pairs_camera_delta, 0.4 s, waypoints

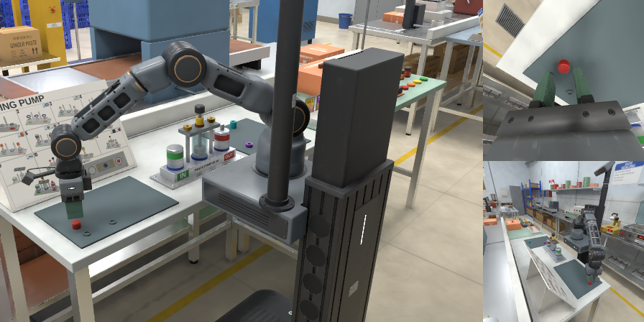R -427 124 1287, -3 90 43, -33 -41 85, 34. Base. Camera 730, 4 -90 -43

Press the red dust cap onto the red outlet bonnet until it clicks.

position x=+0 y=+5 z=+3 rotation rx=-0.1 ry=+0.0 rz=+0.2 | base forward=+0 left=+0 turn_left=+0.0
